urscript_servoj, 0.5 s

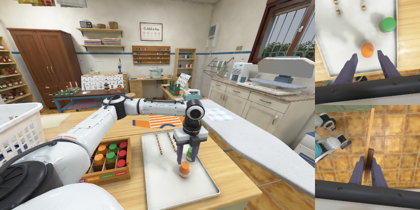R joints 148 64 -118 117 122 -102 4, 339 -300 296, 0 -1 -100, 73 -69 0, 19. L joints 88 46 -87 102 89 -92 113, 464 214 111, 0 0 -100, 84 -54 0, 57. Torso joints 388. Base. Head 46 25. Camera 134 66 541, 63 65 -42, 72 -70 0
servoj([2.5762, 1.1190, -2.0667, 2.0475, 2.1228, -1.7739, 0.0621]) # right
rq_move(217) # right
servoj([1.5424, 0.8065, -1.5107, 1.7824, 1.5587, -1.6140, 1.9754]) # left
rq_move(140) # left
set_torso([0.388])
set_base([0.000, 0.000, 0.0000])
set_head([0.7977, 0.4294])

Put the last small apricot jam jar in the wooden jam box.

servoj([2.5768, 1.1186, -2.0661, 2.0470, 2.1239, -1.7748, 0.0624]) # right
rq_move(255) # right
servoj([1.4728, 0.8066, -1.5369, 1.7762, 1.4958, -1.5496, 1.9609]) # left
set_base([0.000, 0.000, 0.0001])
set_head([0.7952, 0.4303])
